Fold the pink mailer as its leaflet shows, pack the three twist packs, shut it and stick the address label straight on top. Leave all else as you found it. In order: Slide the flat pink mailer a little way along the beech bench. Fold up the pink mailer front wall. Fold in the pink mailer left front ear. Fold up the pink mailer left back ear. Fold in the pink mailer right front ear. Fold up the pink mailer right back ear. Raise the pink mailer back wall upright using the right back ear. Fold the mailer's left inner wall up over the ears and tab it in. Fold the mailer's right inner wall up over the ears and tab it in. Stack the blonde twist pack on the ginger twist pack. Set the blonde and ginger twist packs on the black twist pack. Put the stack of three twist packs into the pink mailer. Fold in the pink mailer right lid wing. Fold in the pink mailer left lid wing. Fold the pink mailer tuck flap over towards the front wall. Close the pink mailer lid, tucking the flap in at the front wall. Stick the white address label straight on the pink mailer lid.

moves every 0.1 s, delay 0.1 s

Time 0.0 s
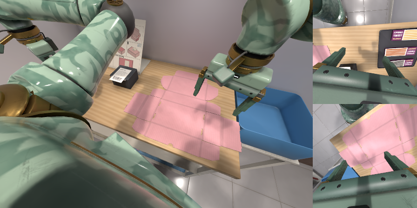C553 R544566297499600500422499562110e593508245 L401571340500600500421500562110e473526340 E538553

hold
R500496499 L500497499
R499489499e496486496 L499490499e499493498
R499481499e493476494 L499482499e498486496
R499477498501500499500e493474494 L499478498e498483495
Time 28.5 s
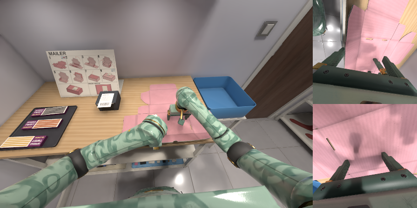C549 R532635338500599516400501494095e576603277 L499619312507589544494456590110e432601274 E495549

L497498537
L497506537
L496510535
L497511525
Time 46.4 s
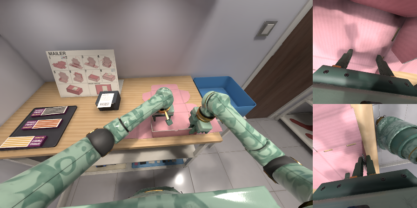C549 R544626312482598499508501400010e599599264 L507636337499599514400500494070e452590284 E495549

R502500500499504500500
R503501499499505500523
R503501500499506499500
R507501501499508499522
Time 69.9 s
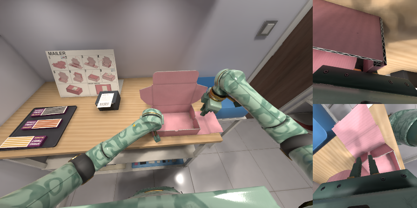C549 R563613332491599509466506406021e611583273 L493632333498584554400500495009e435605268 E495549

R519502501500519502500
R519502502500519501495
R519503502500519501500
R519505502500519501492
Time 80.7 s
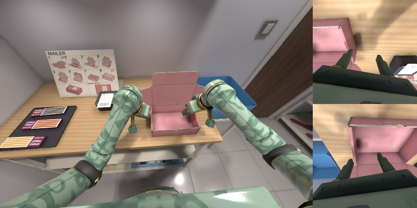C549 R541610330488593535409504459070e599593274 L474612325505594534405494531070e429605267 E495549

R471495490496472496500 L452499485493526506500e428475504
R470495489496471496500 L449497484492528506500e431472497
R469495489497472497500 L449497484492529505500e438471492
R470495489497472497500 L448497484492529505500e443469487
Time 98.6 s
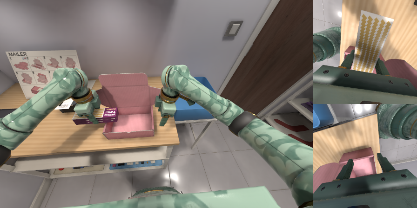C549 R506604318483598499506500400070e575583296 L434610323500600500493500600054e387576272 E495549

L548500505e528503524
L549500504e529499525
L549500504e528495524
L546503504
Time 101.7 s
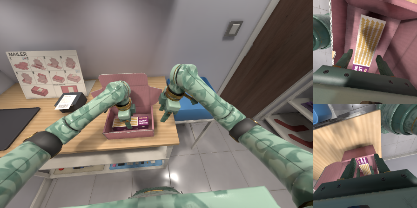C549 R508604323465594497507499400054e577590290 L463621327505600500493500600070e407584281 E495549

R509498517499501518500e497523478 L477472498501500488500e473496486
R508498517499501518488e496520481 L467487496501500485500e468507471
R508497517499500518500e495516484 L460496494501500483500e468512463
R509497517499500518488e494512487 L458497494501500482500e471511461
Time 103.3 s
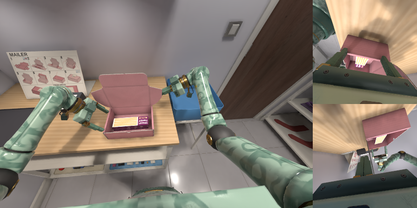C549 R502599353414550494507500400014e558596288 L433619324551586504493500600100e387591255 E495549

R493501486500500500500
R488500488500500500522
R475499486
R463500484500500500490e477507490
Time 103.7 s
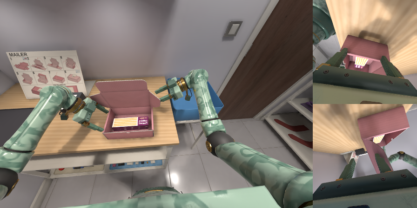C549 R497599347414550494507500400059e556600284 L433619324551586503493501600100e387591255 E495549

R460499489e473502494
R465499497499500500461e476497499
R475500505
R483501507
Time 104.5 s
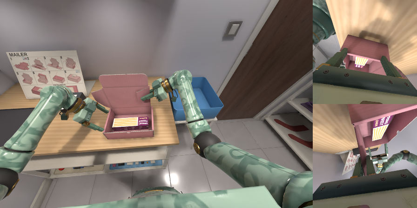C549 R482599347414550494507500400010e545598284 L433619324551586503493501600100e387591255 E495549

R503500499500500500506
R507500497500500500527
R513500497
R518501498500500500518 L499507499
R526502499500500499500 L493493501501500501500
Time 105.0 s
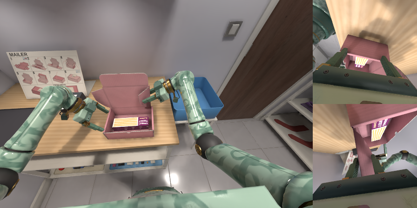C549 R485599345414550494507500400051e549600283 L433619324552586503493501600100e387591255 E495549

R533504498500500497515 L485479502501500498486
R531508493500499491500e522503498 L481474506501500493500
R524513488501499486511 L479480508501500490469
R513517484501500484500 L478486510501500488500
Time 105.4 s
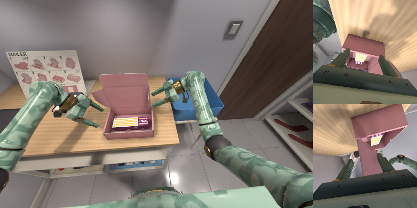C549 R498602343418558494507500400081e558602281 L427611326557582503493501600071e383586255 E495549

R505519480501500483507 L478487511502499487477
R499519477501499483500 L479487511502499487500e501497506
R495519476501499483512 L480488511501500487478
R494519475501500483500 L482488517501500488500
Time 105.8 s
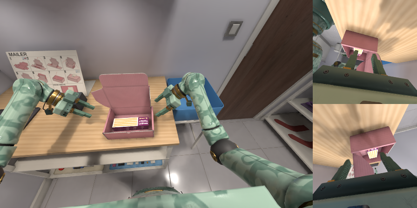C549 R499610334435576496507500400099e562604278 L418606331572569505493500600026e383584258 E495549

R495518477501500484500e499504495 L485489523501500488490
R497515485501499490500 L490491532501500489500
R497511494 L497493538501499491494
R498510499 L510495536501499493500
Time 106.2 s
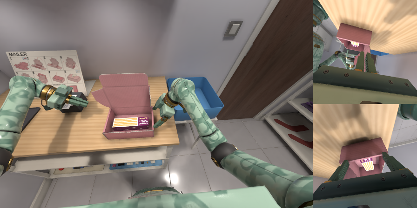C549 R498617326450587497507501400100e561605276 L412601342583555505493500600000e389577272 E495549

R498509500 L522497527500500495500
R500509500 L529499512
L530500501500499500514
L520501491
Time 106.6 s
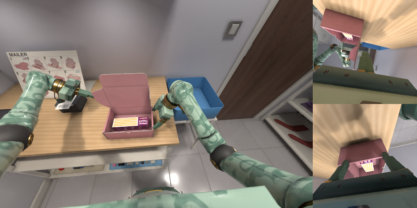C549 R497618326449586498507502400099e560606275 L421600351587550505493500600000e395578278 E495549

L510500486500500500528
L508500487
L513500490500500500521
L526501491
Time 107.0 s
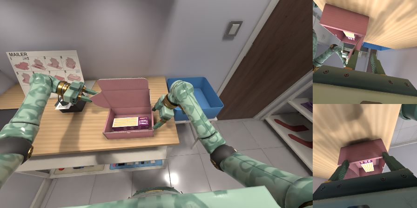C549 R497618327449586498507502400099e561606275 L427600346586550506493500600052e393583271 E495549

L538501491500500500491
L541500497
L535500503500500499460e517511504
L524500509
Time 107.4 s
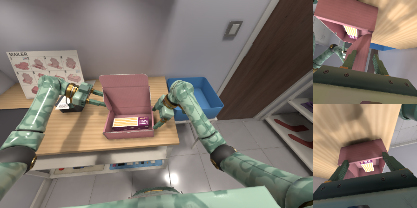C549 R497618327449586498507502400099e561606276 L441600343586551506493500600035e397589270 E495549

L516502510
L508501507
hold
R498508499
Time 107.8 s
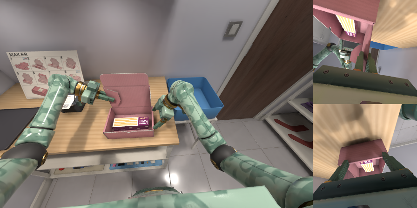C549 R497619327449586498507502400099e561606275 L445600346586550506493500600010e400589272 E495549

hold
hold
R498510499 L499501499500500500507
L494501497500501500531
R499511499 L484501495
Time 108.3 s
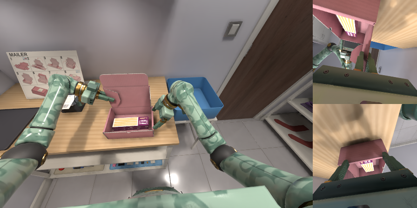C549 R497619327449586498507502400099e560606275 L445600345587550505494500600009e399589272 E495549

L474499495500500501540
L469494495501500504540
L472487496504500508535
L481480498506499513500
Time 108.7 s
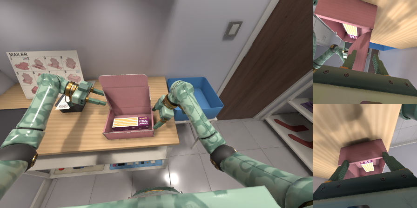C549 R497619327449586498507501400099e561606275 L434598343584554506494497600065e393585269 E495549

L489474500507499516500
L496471502508498517500
L500472504508498517500
L505472506508497517500e497486510
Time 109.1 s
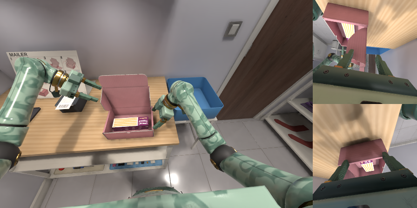C549 R497619327448586498507501400099e560606275 L431586343568572516494483598065e387579270 E495549

L509473508509496517500
L513475509509496516500
L515477509509496516500
L519483509508496516500
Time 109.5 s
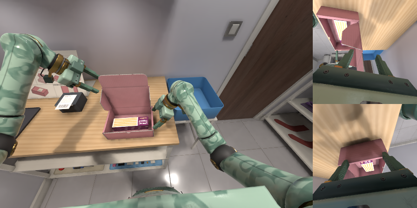C549 R497618327448586498507501400099e560606275 L436575346547583531494469595065e388572276 E495549

L523489508508495516497
L528495508508493516497
L532499508509493516500e522495520
L533501508509493516500e526496521
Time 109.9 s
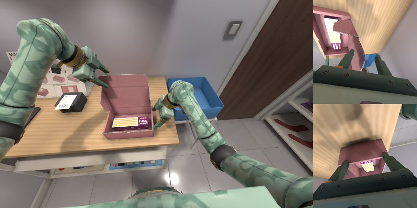C549 R497618327449586498507501400099e560606275 L448572349523587544494456589062e395568284 E495549

L532502507509493515496e527494521
L529506506510492514500e526498517
L525510505512493512488
L517509501515496508500
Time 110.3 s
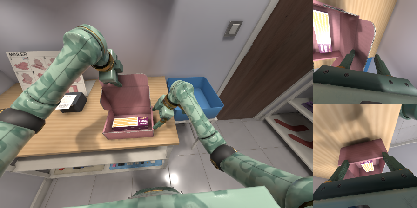C549 R497618327448586498507501400099e560606275 L461574351499581559495441581046e406567291 E495549

L508507497517498504492
L502505494519499502500
L500506494519500501490
L500507496519501501500
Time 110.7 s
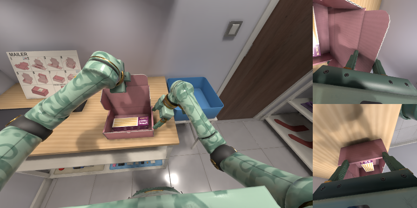C549 R497618327449586498507501400099e560606276 L463575349495561579496421561030e405575287 E495549

L500509498519501501494
L500509498518501501500
L500507498518500502495
L500507498519500502500
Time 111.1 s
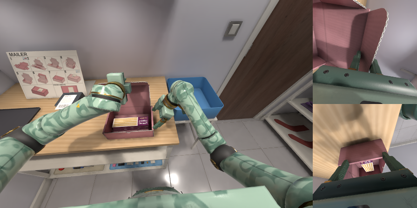C549 R497618327449586498507501400099e560606275 L463576347495537593498407537021e400580280 E495549

L500506499519500501497
L499507500519500501500
L499506502519500502494
L499506502519500502500e495501494
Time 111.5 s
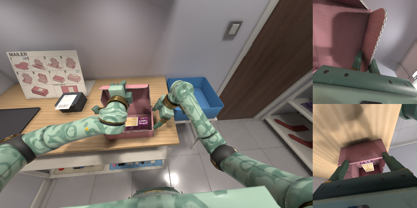C549 R497618327449586498507501400099e560606275 L463578346494509599499400509014e397583275 E495549

L499503501519500502500
L499503500519500502500
L499503500518500502500
L499502501512500501500
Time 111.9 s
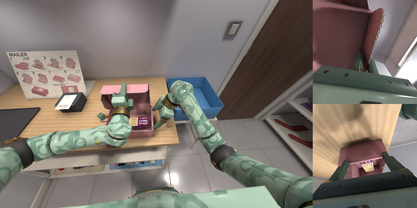C549 R497619327449586498507501400099e560606275 L463579346495481598501402481014e396585274 E495549

L499501501
hold
hold
L499502503492500500500
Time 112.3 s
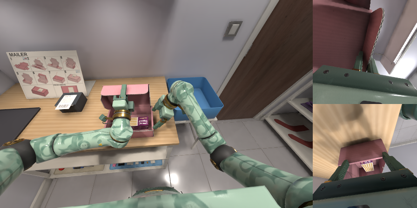C549 R497619327449586498507501400099e560606275 L463580345495478597501403478013e397586273 E495549

L499505504485500499505
L499507503482500499500e499496503
L499507503481500499505e500495504
L499506503481500499500e501496505
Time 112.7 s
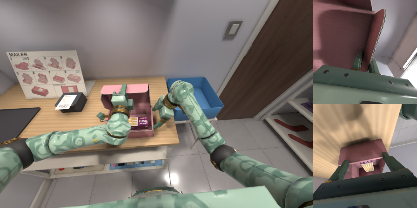C549 R497619327448586498507501400099e560606275 L463581346495502600500400502023e396584274 E495549

L499506502481500498509e503498505
L499507502481500498500e505498505
L500507502481500499511e506498506
L500508499481500499500e507499506
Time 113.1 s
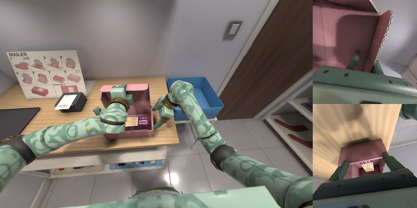C549 R497619327449586498507501400100e560606275 L463584347495530595499405530043e398583276 E495549

L500510495481500498518e508501505
L501510492481500498500e509502505
L501511490481500499518e510503505
L501510486481499499500e511503505
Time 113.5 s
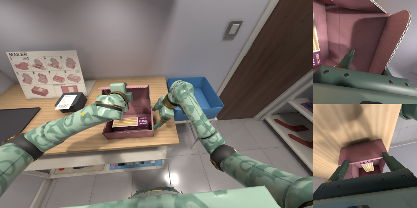C549 R497618327449586498507501400100e560606275 L463588343496555583497416555080e401584278 E495549

L501508482481499499517e511503505
L501506481481500498500
L501504482481500498500
L501504483481500499500e501484513
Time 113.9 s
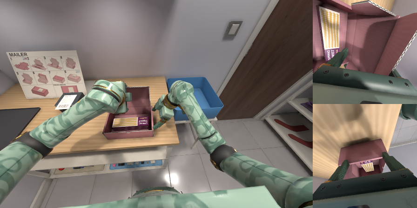C549 R497619327449586498507501400100e560606275 L464590335497575566496434575097e405584281 E495549

L501504483480500499500e493470517
L501503482480500499500e488463516
L501504480480500499500e489464513
L500504478480499499500
